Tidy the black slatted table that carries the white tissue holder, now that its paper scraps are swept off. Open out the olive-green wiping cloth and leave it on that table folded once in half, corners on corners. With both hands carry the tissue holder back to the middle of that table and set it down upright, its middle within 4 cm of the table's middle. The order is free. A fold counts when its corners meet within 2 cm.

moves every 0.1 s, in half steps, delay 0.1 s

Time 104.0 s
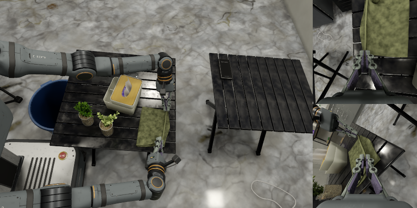C560 R522733335512541591554574460003e441680267 L530732377516586452402520505002e444668382

R500496496499502502500 L497498501
R498496495
hold
hold
R498494495500502500513 L497498501500500500518
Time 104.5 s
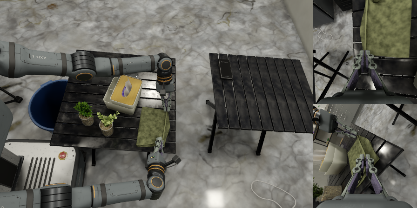C560 R523733335512541590553574459003e441680267 L530732377516587453402521505002e444669382

hold
hold
hold
hold
hold
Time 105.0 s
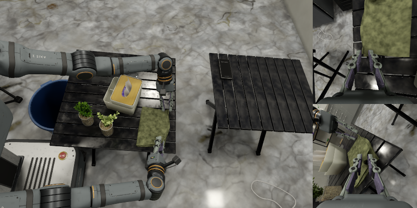C560 R523733334513541590553574458016e440681267 L531732378516587453402521505020e444668382

R496494494 L496494500
R495490487 L496490505
R492484471 L497480514
R491476455 L498470523501498498500
R487466440 L499454533
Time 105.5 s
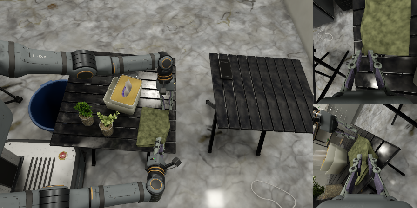C560 R522731331513541590553574458016e437685266 L531730380516587453402521504020e444667383

R488454434 L499440542
R487442436 L500426547
R489434441 L500416549501500498500
R491436451 L500420545
R492446461 L499432535
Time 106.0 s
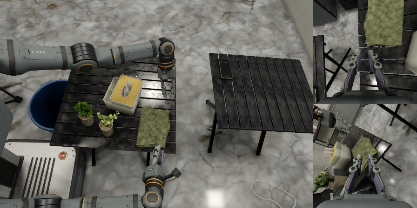C560 R520720318514542590552574458016e431692260 L532716390518587453403522504020e445661388

R494462475 L498456523
L495476511502498501500
R498490495
hold
hold
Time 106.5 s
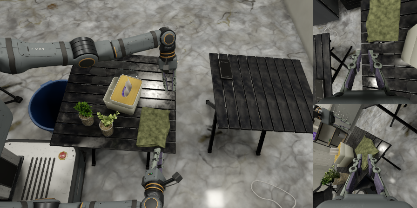C560 R520716315513541590553574458016e431692258 L532711393518587454402522503020e445659389

hold
hold
hold
R501498498 L497496496
R503500499
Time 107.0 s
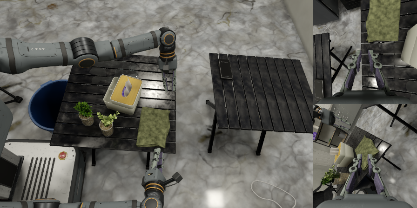C560 R520716315513541590553574458016e431692258 L532711393518587454402522503020e445659389

L498494495
hold
hold
hold
hold
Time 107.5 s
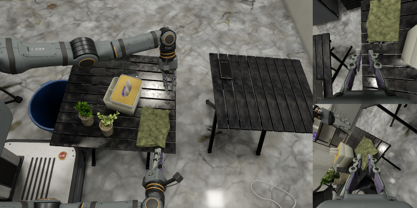C560 R521716315513541590553574458016e432692258 L532711392518587454402522503020e445658389

hold
hold
hold
hold
hold
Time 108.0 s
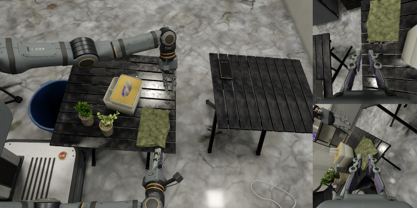C560 R521716315513541590553574458016e432692258 L532711392518587454402522503020e445658389

hold
hold
hold
hold
hold
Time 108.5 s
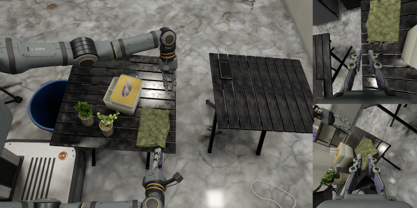C560 R521716315513541590553574458016e432692258 L532711392518587454402522503020e445658389

hold
hold
hold
hold
hold
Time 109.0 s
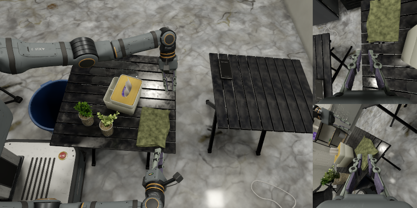C560 R521716315513541590553574458016e432692258 L532711392518587454402522503020e445658389

done
